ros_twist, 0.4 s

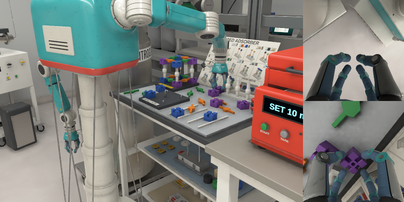R 579 -319 905, 0 0 -100, 87 -49 0, 48, tips 0 -31 123, 30 0 123, 0 31 123, -31 0 123. L 82 341 532, 0 0 -100, 0 -100 0, 20, tips 0 17 123, 17 0 123, 0 -17 123, -17 0 123. Base. Camera -755 -1005 1361, 71 62 -34, 64 -76 -4

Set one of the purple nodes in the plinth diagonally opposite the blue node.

right_twist: {linear: {x: -0.001, y: 0.000, z: -0.040}, angular: {x: -0.02, y: 0.01, z: 0.00}}
right_gripper: {position: 0.048}
right_thumb: {thumb_x: 0.000, thumb_y: 0.000, thumb_z: 0.000}
right_index: {index_x: 0.000, index_y: 0.000, index_z: 0.000}
right_middle: {middle_x: 0.000, middle_y: 0.000, middle_z: 0.000}
right_ring: {ring_x: 0.000, ring_y: 0.000, ring_z: 0.000}
left_twist: {linear: {x: 0.000, y: 0.000, z: 0.000}, angular: {x: 0.00, y: 0.00, z: 0.00}}
left_gripper: {position: 0.020}
left_thumb: {thumb_x: 0.000, thumb_y: 0.000, thumb_z: 0.000}
left_index: {index_x: 0.000, index_y: 0.000, index_z: 0.000}
left_middle: {middle_x: 0.000, middle_y: 0.000, middle_z: 0.000}
left_ring: {ring_x: 0.000, ring_y: 0.000, ring_z: 0.000}
cmd_vel: {linear: {x: 0.000, y: 0.000}, angular: {z: 0.000}}
